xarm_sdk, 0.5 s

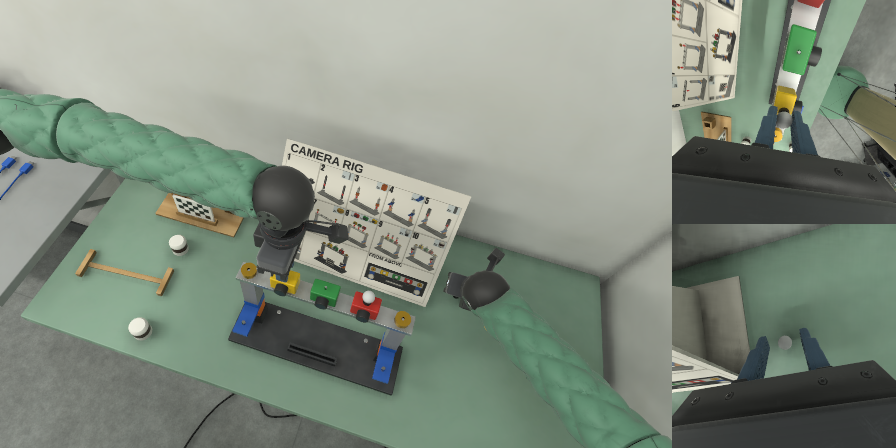R 803 -548 52, 50 -1 -87, -1 -100 0, 44. L 601 -177 288, 0 1 -100, -100 1 0, 20. Base. Camera 269 -314 978, 55 9 -83, 28 -96 8
right.set_servo_cartesian([803.1, -547.7, 52.1, 179.9, -29.8, -0.5])
right.set_gripper_position(337)
left.set_servo_cartesian([600.9, -176.6, 288.4, -180.0, 0.3, -90.3])
left.set_gripper_position(155)
base.move(0.0, 0.0, 0.0)

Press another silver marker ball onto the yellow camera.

right.set_servo_cartesian([803.1, -547.5, 52.1, 179.9, -29.8, -0.5])
left.set_servo_cartesian([601.3, -176.4, 275.6, -179.9, 0.2, -90.3])
left.set_gripper_position(81)
base.move(-0.1, 0.0, 0.0)
